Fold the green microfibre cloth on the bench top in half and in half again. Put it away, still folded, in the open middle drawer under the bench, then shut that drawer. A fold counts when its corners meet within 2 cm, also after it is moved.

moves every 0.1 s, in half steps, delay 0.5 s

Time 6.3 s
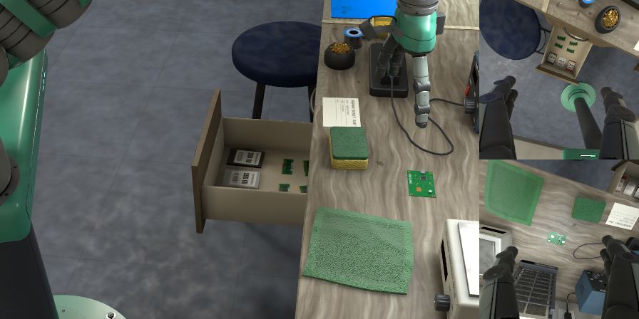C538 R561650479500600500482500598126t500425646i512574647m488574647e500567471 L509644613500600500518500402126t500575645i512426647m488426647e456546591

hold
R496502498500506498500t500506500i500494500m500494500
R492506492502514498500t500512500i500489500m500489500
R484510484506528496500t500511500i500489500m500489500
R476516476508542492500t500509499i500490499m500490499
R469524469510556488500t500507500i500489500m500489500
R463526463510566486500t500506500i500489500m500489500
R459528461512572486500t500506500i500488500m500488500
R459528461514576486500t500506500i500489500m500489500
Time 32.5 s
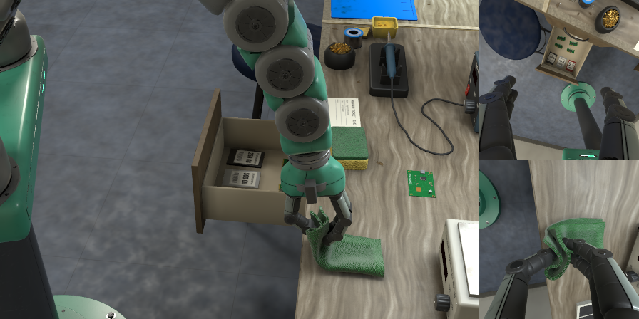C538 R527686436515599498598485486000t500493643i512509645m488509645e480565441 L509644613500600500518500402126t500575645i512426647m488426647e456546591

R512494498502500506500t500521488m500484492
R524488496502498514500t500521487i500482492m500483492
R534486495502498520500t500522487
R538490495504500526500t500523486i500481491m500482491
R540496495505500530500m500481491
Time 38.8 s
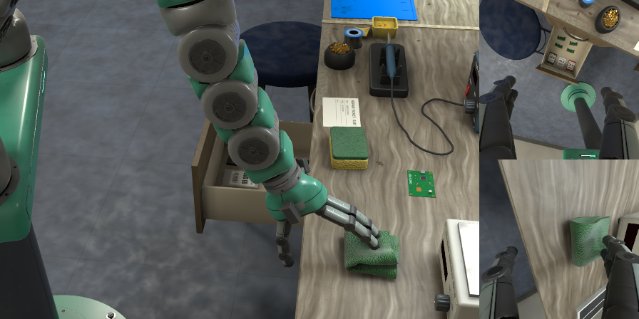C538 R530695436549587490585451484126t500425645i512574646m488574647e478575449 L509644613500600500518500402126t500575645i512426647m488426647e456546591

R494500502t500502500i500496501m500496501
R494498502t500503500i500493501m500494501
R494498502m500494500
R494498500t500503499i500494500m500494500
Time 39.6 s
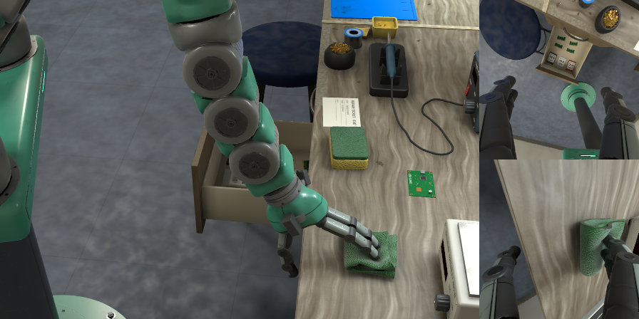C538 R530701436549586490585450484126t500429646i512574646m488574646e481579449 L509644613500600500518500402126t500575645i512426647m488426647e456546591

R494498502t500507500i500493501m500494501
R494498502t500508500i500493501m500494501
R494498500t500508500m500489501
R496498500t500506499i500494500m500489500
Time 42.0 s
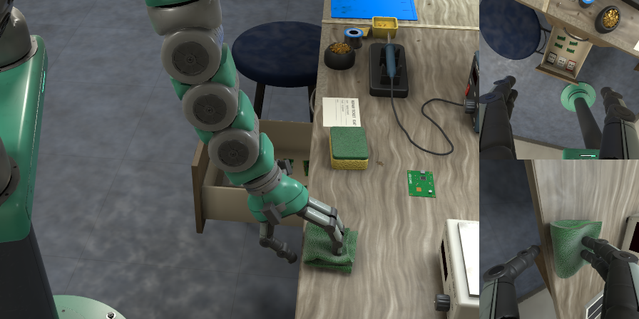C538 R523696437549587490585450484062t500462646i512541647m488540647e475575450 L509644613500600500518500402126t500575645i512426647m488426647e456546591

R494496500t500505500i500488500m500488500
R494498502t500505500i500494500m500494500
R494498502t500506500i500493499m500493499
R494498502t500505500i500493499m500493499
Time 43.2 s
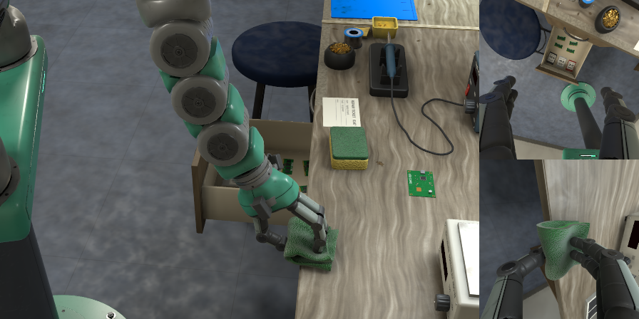C538 R519694438549587490585450484027t500480646i512524647m488524647e472572451 L509644613500600500518500402126t500575645i512426647m488426647e456546591

Rm500493499
Rt500506497i500493497m500493497
Rt500517493i500485494m500486495
Rt500522488i500480491m500481492
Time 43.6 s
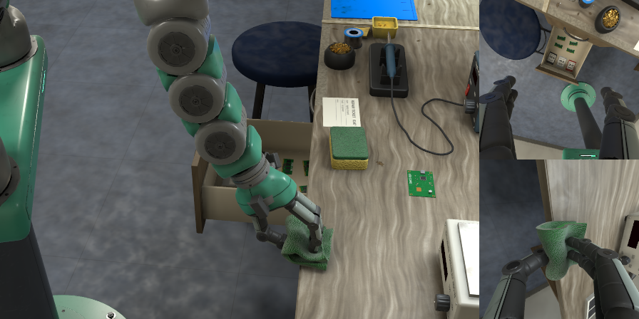C538 R518694438549587490585450484016t500486646i512519648m488520647e471572451 L509644613500600500518500402126t500575645i512426647m488426647e456546591

Rt500524486i500476489m500477490
Rt500524485i500476489m500476489
R504500500500500504500i500476489
R510492500500500506500
R516482498502500510500
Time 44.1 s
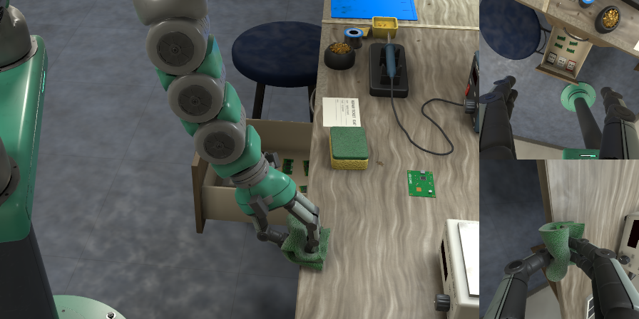C538 R518693438549587490585450484007t500491644i512515647m488516647e471571451 L509644613500600500518500402126t500575645i512426647m488426647e456546591

R522472496504500516500
R524468496504500516500
R520472496502500512500
R510484496502500508500
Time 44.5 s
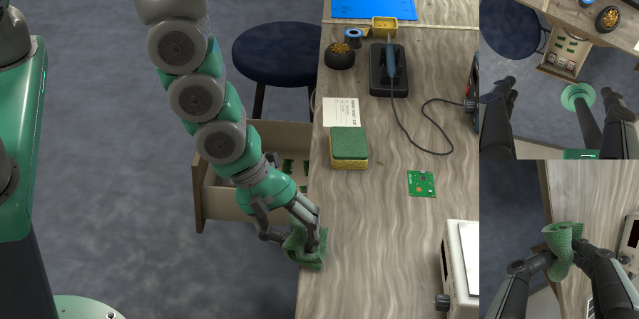C538 R519693438548587490585451484004t500494643i512515647m488515646e471571451 L509644613500600500518500402126t500575645i512426647m488426647e456546591

R506492498
R504496500500500502500
hold
hold
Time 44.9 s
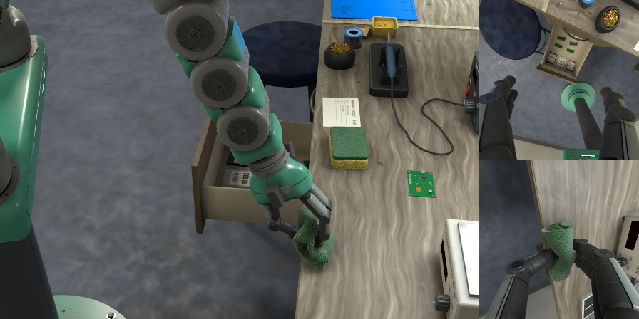C538 R522688438540591492590459483003t500494643i512514646m488515646e472566448 L509644613500600500518500402126t500575645i512426647m488426647e456546591

R500494502
R500486506500498502500
R498478512502498504500
R496474518504496506500
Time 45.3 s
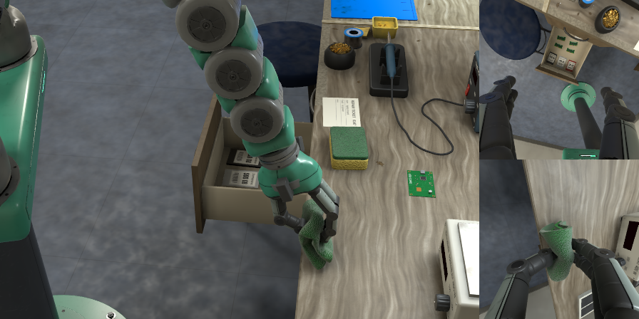C538 R524686437536593493591463482003t500494643i512514646m488515646e472564447 L509644613500600500518500402126t500575645i512426647m488426647e456546591

R491470530504494508500
R481470544502490512500
R473470562502484512500
R467476571502480512500
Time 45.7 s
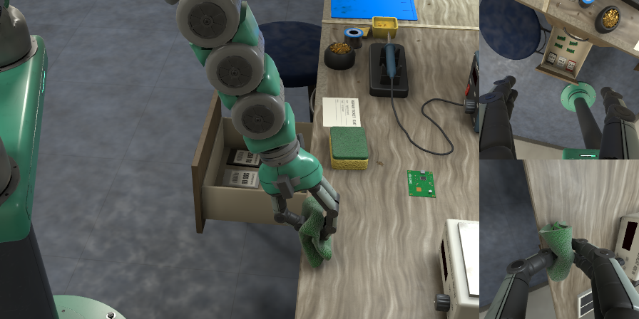C538 R524684438535593493592464483003t500494643i512514646m488515646e472563448 L509644613500600500518500402126t500575645i512426647m488426647e456546591

R459486585502476512500
R454496595502472510500
R456508603502468510500
R462518607502464508500
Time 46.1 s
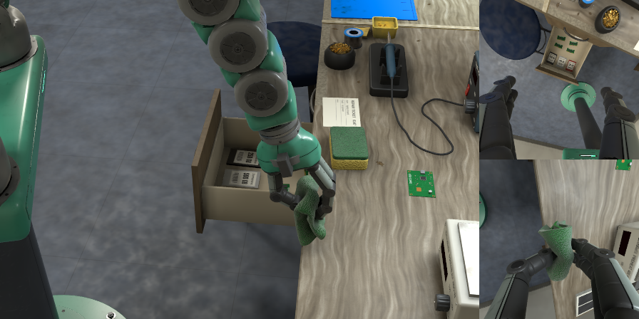C538 R522678444530595496594469487003t500494643i512514646m488514646e468557450 L509644613500600500518500402126t500575645i512426647m488426647e456546591

R468526613502464506500
R474532618504464504500
R480542620504462504500
R484550622504460502500
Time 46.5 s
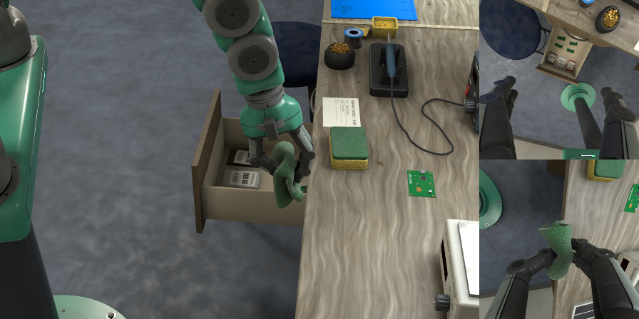C538 R513675462523597501597477503003t500494643i512514646m488514646e464553458 L509644613500600500518500402126t500575645i512426647m488426647e456546591

R486554624504460500500
R488552624504460500500
R492552624504460500500
R494554624504460498500
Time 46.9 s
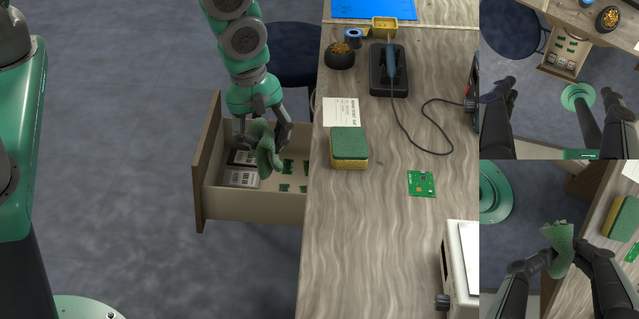C538 R506680487518598507594481528003t500494643i512514646m488514646e464556471 L509644613500600500518500402126t500575645i512426647m488426647e456546591

R494556624504462498500
R496558622504464498500
R504558622504466494500
R506564618504468492500
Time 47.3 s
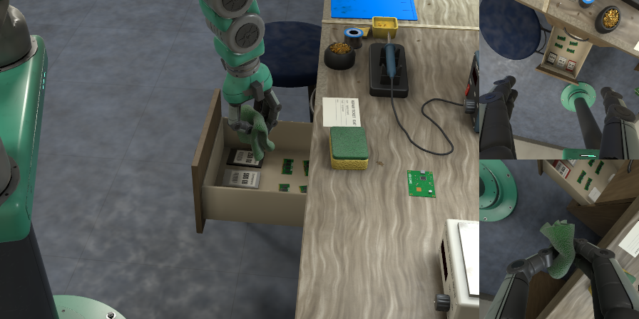C538 R503690513514598513583481553003t500494643i512514646m488513646e469566488 L509644613500600500518500402126t500575645i512426647m488426647e456546591

R514564616506470490500
R514570614506472490500
R520572612504472488500
R524574612504474488500
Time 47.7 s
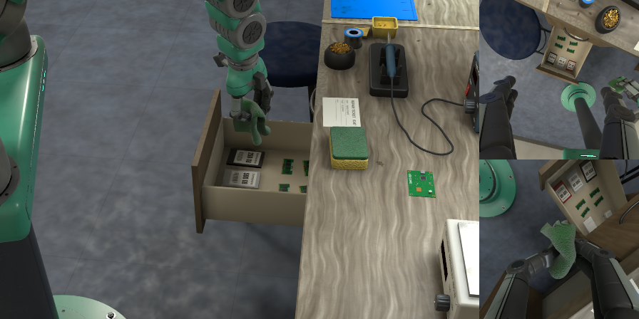C538 R501702539510598517565480573002t500494643i512514646m488513646e474578505 L509644613500600500518500402126t500575645i512426647m488426647e456546591

R524574608504476488500
R524570606506476486500
R524572602506478484500
R526576596506478484500
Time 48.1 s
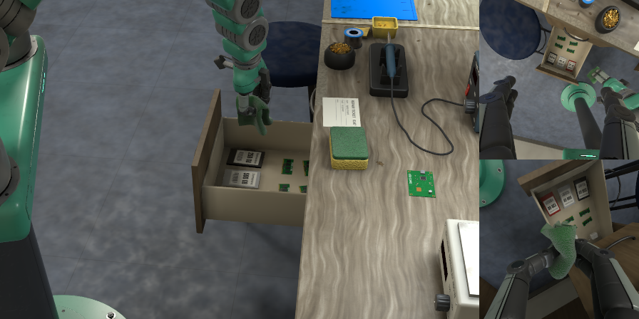C538 R503716565511597522546476585002t500494643i512514646m488513646e476594523 L509644613500600500518500402126t500575645i512426647m488426647e456546591

R527580584508480486500
R525582572510484486500
R521588556510488488500
R519590542512490488500
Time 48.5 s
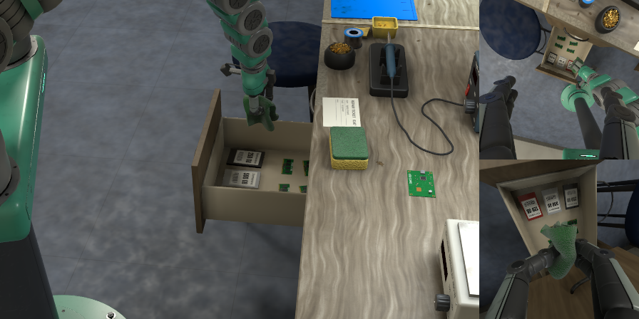C538 R508731588513596526528471592002t500494643i512514646m488513646e472615541 L509644613500600500518500402126t500575645i512426647m488426647e456546591

R520586526512494490500
R518578514512496492500
R514568508512498492500
R510554506510498494500
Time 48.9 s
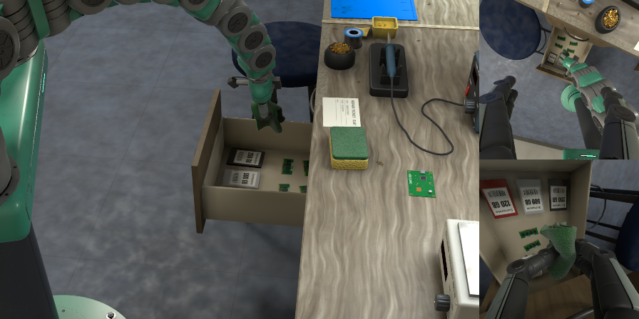C538 R513747607517593532512466593002t500494643i512514646m488513646e469637554 L509644613500600500518500402126t500575645i512426647m488426647e456546591

R508540502506498496500
R508526500504500496500
R504514500
R500506500
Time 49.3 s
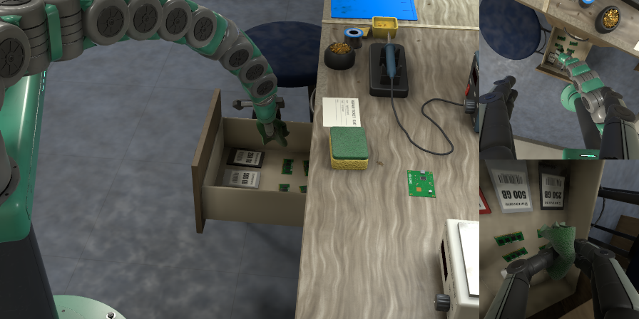C538 R517765613520590539505459591002t500494643i512514646m488513646e470658555 L509644613500600500518500402126t500575645i512426647m488426647e456546591

R500502500502498500500
hold
hold
hold
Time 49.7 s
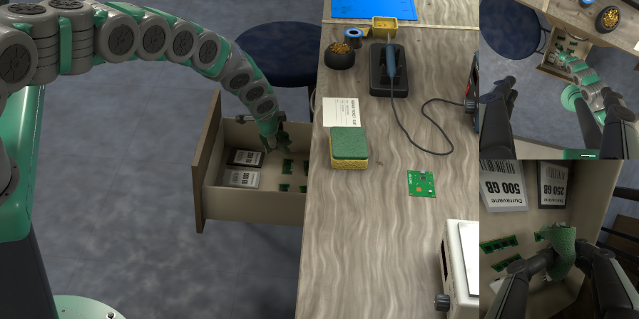C538 R519774614523587543504455589002t500494643i512514646m488513646e472668553 L509644613500600500518500402126t500575645i512426647m488426647e456546591

hold
hold
hold
hold
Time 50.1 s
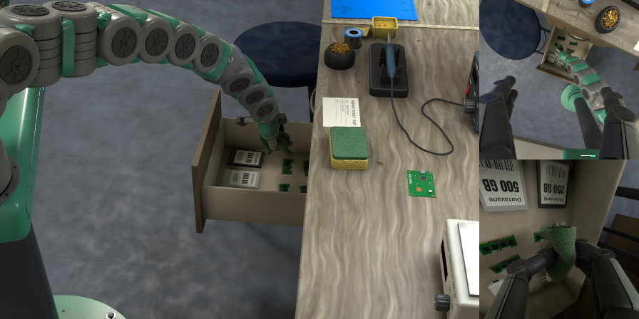C538 R519774615523587544503454589002t500495643i512514646m488513646e472669552 L509644613500600500518500402126t500575645i512426647m488426647e456546591

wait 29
R500502500
R500508500
R500514498
R500524496
R502534494500500498500
R502540488e490542494
R500540482e496536490
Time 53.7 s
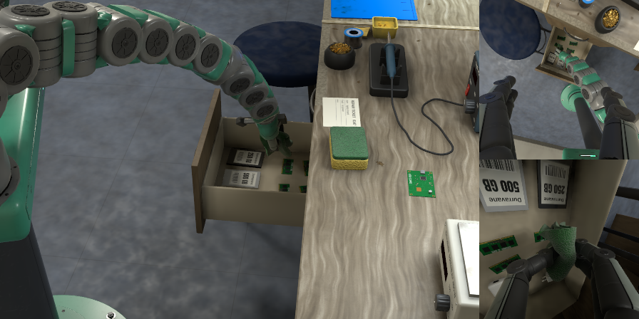C538 R519775614523587544503454589002t500495643i512514646m488513646e472669552 L509644613500600500518500402126t500575645i512426647m488426647e456546591

R496538472500500500500
R495534464
R493530460
R495524462 L500500500
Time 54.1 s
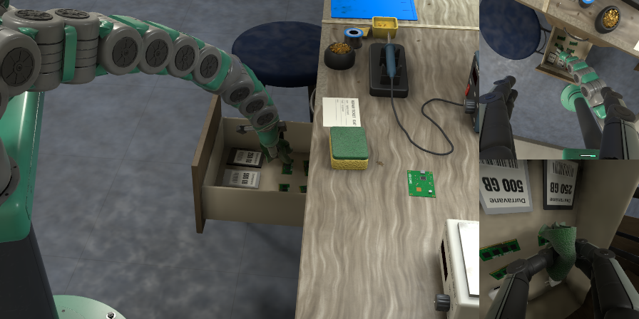C538 R519781613523587544503454589002t500495643i512514646m488513646e472675551 L509644613500600500518500402126t500575645i512426647m488426647e456546591

R497520464
R497518468
R498512478
R498508488
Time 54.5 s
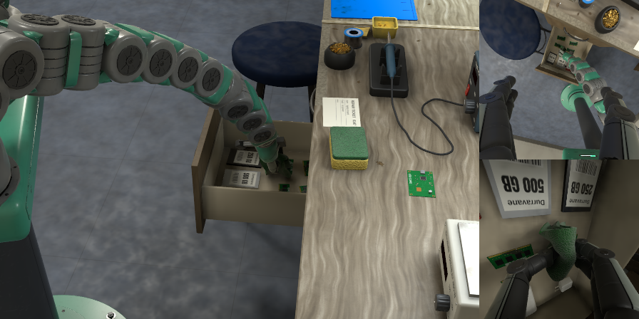C538 R519789607523587544503454589002t500495643i512514646m488513646e473680547 L509644613500600500518500402126t500575645i512426647m488426647e456546591

R500504494t500515491i500483492m500484493
Rt500500499i500494498m500495498
R500500500t500488502i500503500m500503500
Rt500487502i500504500m500504500
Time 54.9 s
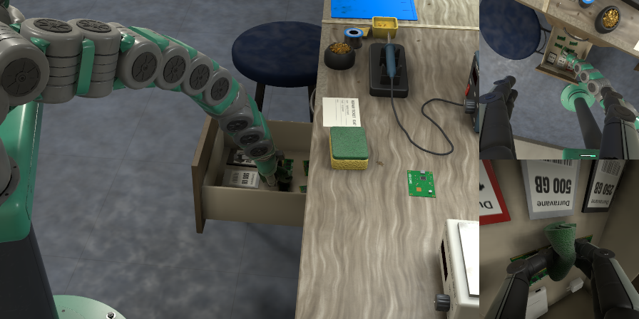C538 R518793600524587544503454589002t500494643i512514646m488513646e477681541 L509644613500600500518500402126t500575645i512426647m488426647e456546591

Rt500489502i500505500m500504500
Rt500493501m500504500
R500500498t500495500i500505500m500505500
R498500494
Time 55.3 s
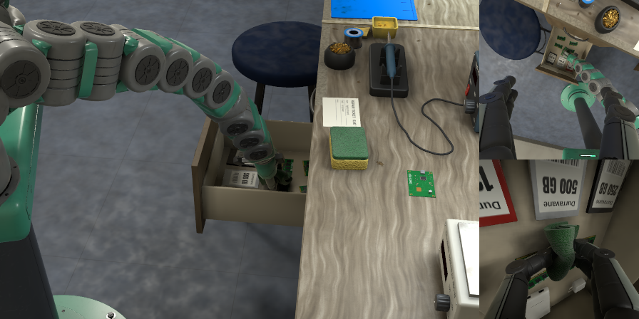C538 R517794598524587544503454589005t500492643i512514646m488514646e478681539 L509644613500600500518500402126t500575645i512426647m488426647e456546591

R498500492t500496500i500506500m500506500
R498500490i500504500m500504500
R500498488t500496500i500505500m500505500
R500494488
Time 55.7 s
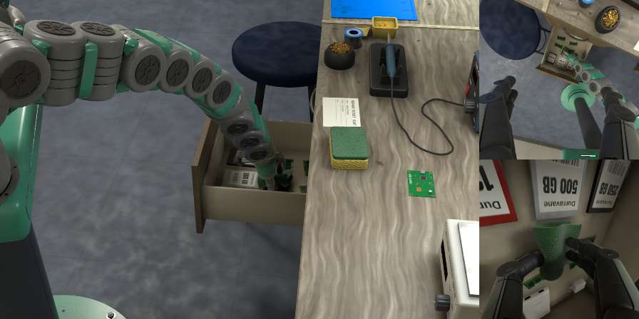C538 R517794598523587544503454589023t500479645i512519646m488518646e478682539 L509644613500600500518500402126t500575645i512426647m488426647e456546591

R500486488498500502500
R500478486496502506500
R502464492492502512500
R502454498488502518500
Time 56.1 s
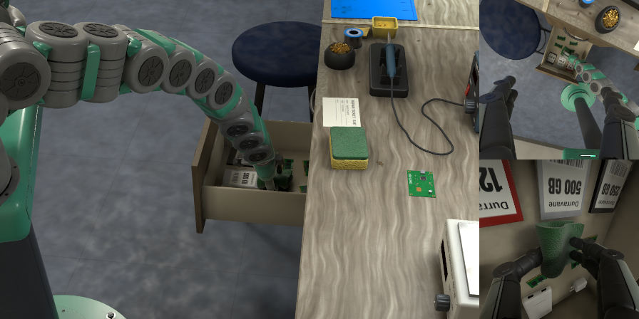C538 R517794596523587544503454589033t500475645i512524647m488524646e479681538 L509644613500600500518500402126t500575645i512426647m488426647e456546591

R498450506486500522500e499452534
R502450510486502522500e502464524
R504462506488502518500
R500476504490500514500
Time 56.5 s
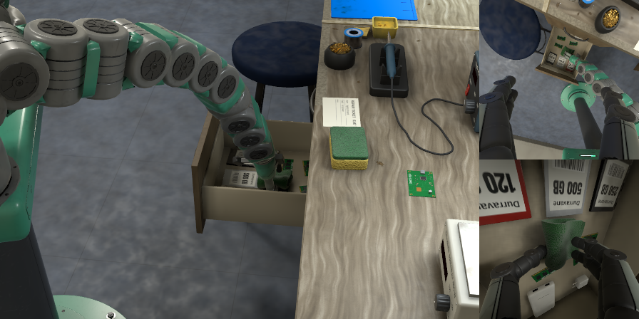C538 R517790594521588542505456590038t500472645i512527647m488527646e481677537 L509644613500600500518500402126t500575645i512426647m488426647e456546591

L500500500
hold
hold
R500500500
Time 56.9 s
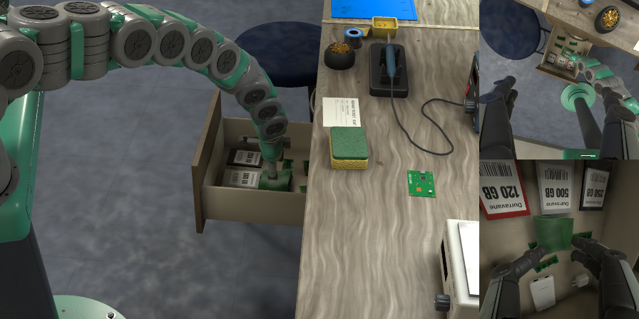C538 R517780595508594534512466593038t500472645i512527647m488527646e481667543 L509644613500600500518500402126t500575645i512426647m488426647e456546591

R498498500t500502500i500497500m500498500
R492488500498500500500t500504500i500495500m500496500
R484474500496500500500
R472454498492500502500t500504500i500495500m500496500
R460436497488500502500t500504500i500495500m500496500
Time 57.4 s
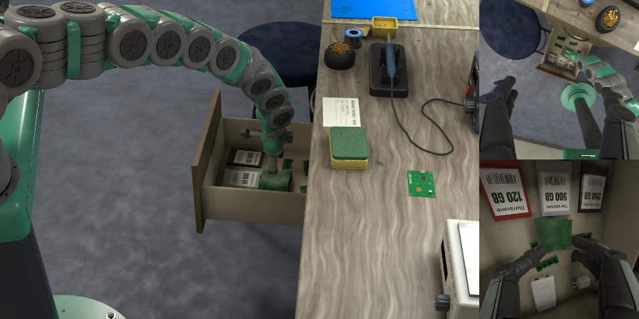C538 R517778595504595531513469594038t500472645i512527647m488527646e481666544 L509644613500600500518500402126t500575645i512426647m488426647e456546591

R448418497486500502500t500504500i500495500m500496500
R438408497484500502500t500504500i500495500m500496500
R432412495484500504500t500504500i500495500m500496500
R426424493484500504500t500504500i500495500m500496500
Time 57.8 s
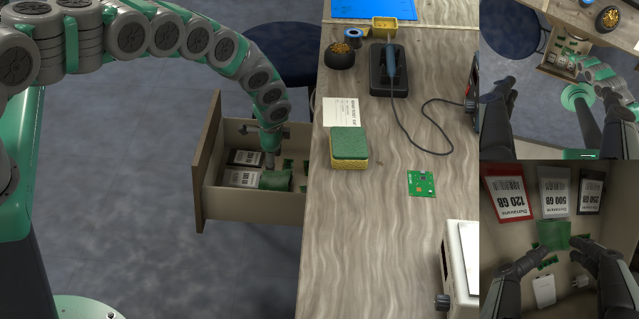C538 R514774594504596529513471595030t500476645i512523647m488524646e481662546 L509644613500600500518500402126t500575645i512426647m488426647e456546591

R416444489484500502500t500504500i500495500m500496500
R408460486484500500500t500504500i500495500m500496500
R398478482484500500500t500504500i500495500m500496500
R394488480486500502500t500504500i500495500m500496500
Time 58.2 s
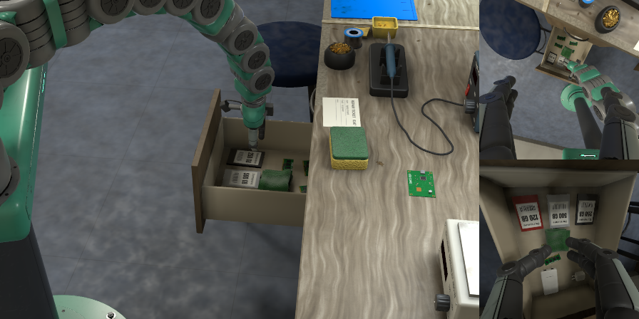C538 R503756593504598520513480597020t500481645i512517647m488519646e474641551 L509644613500600500518500402126t500575645i512426647m488426647e456546591

R400498480488500500500t500504500i500495500m500496500
R410512480488500500500t500504501i500495500m500496501
R430528485490500498500t500504501m500496501
R448546487494500496500t500504500m500495500
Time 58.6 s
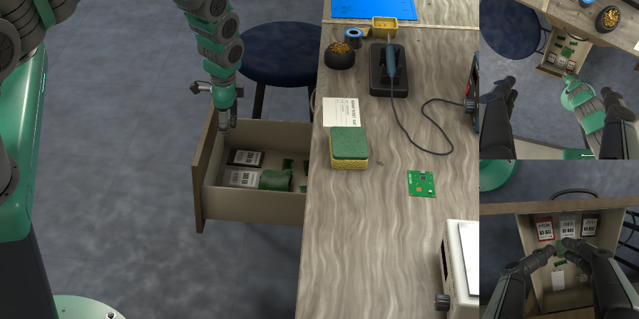C538 R484745590504599509514490599010t500486645i512511647m488514646e463624555 L509644613500600500518500402126t500575645i512426647m488426647e456546591

R468566487496500496500t500502499m500498499
R484576488498500494500t500508496i500493497m500493497
R498574490498500494500t500517491i500486493m500486494
R510560492500500496500t500525484i500479488m500480489
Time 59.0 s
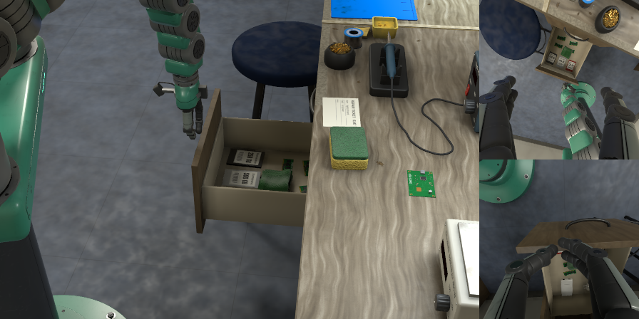C538 R464746586505600501514498599000t500490646i512506647m488510647e449619561 L509644613500600500518500402126t500575645i512426647m488426647e456546591

R522544494502500496500t500519488i500484491m500486492
R530528495502500496500t500512494i500490495m500492496
R540512495500500494500t500504498i500495498m500498499
R548504493500500494500t500498500i500501500m500502501
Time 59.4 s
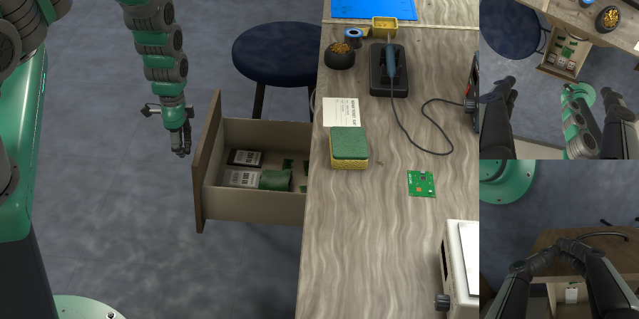C538 R458760583509600498514501599000t500495644i512503646m488505646e441630565 L509644613500600500518500402126t500575645i512426647m488426647e456546591

R558502491500500492500t500497500i500501500m500503501
R566502491498500488500i500501500m500503501
R574502489498500486500m500503501
R580500489498500486500
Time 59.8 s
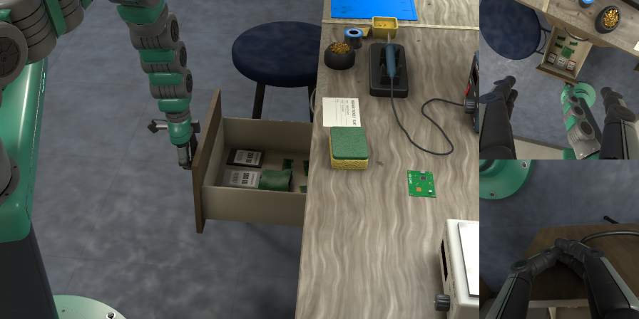C538 R463769582512599498514501599000t500498643i512501645m488502645e444640564 L509644613500600500518500402126t500575645i512426647m488426647e456546591

R582500487498500486500
R582500487498500484500
R582500487498500484500e530514489
R580498489498500484500
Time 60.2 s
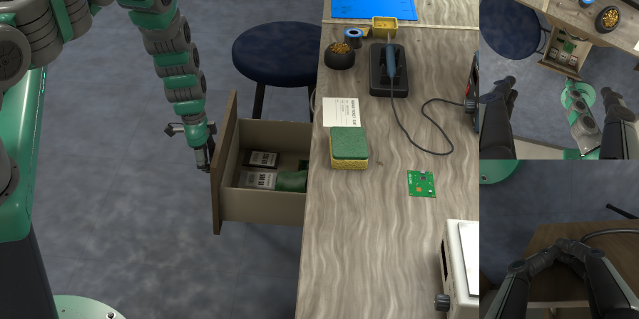C538 R476769580519598497514501599000t500494643i512503646m488503645e450642562 L509644613500600500518500402126t500575645i512426647m488426647e456546591

R578498489498500484500
R580498491498500486500
R572500491498500486500
R564502489498500488500m500500501 L500500500
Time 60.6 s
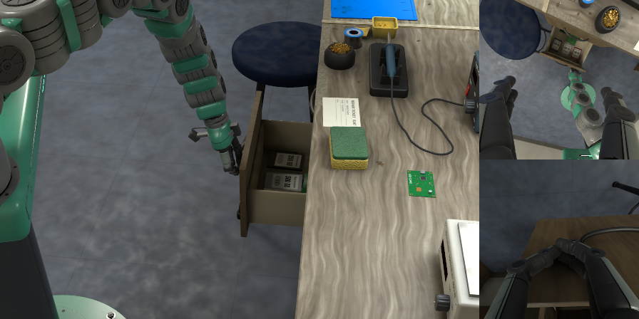C538 R494769577529596495514501599000t500495643i512503646m488504645e457645558 L509644613500600500518500402126t500575645i512426647m488426647e456546591

R556502491498500488500t500501500
R554500491500500490500i500499500
R548500495500500490500m500499500
R544498495500500492500
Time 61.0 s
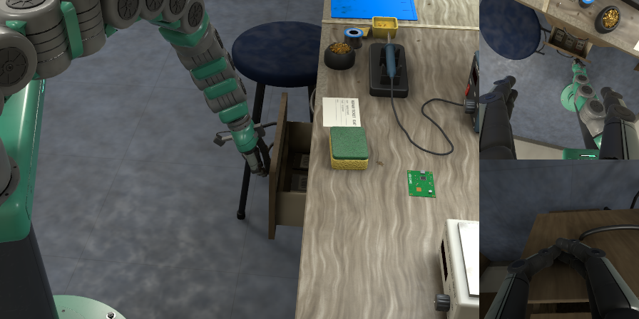C538 R511769575538592494514501599000t500494643i512503646m488505645e464649555 L509644613500600500518500402126t500575645i512426647m488426647e456546591

R538500495500498492500
R534500495498498494500
R524502498498500496500t500501500
R514500498500500496500
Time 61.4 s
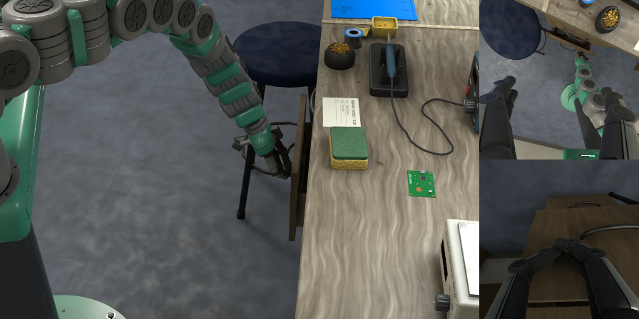C538 R523769573545589493514500599000t500495644i512503646m488505646e469653552 L509644613500600500518500402126t500575645i512426647m488426647e456546591

R506500498
hold
hold
hold
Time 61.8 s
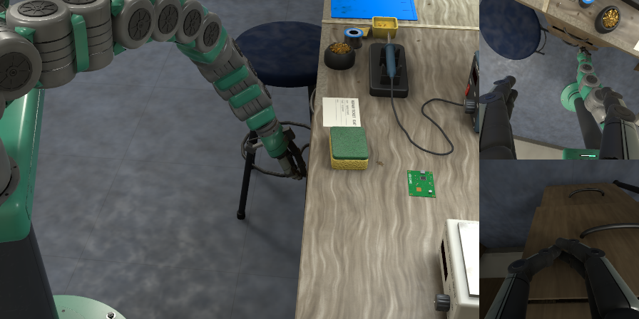C538 R531769572549587492514501599000t500495644i512503646m488505646e472656550 L509644613500600500518500402126t500575645i512426647m488426647e456546591

hold
hold
hold
hold
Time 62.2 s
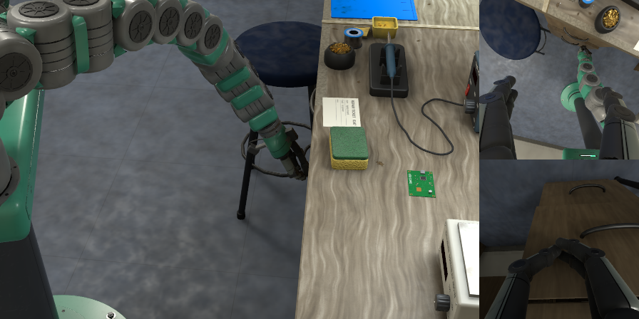C538 R532769572551586492514500599000t500495644i512503646m488505646e473657550 L509644613500600500518500402126t500575645i512426647m488426647e456546591

hold
R504500500
R508500500
R508500498
R506500498
R506500498
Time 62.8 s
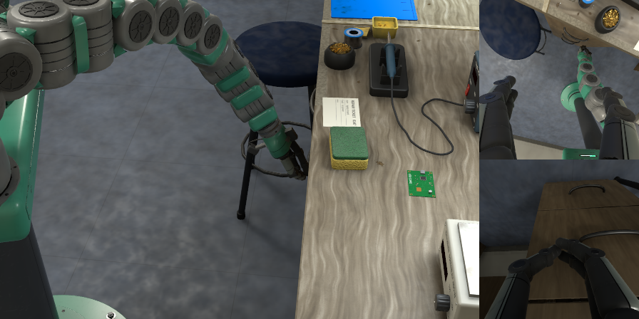C538 R532769572551586492514500599000t500495644i512503646m488505646e473657550 L509644613500600500518500402126t500575645i512426647m488426647e456546591

R506500498
R506500498
R506500500
R506500500
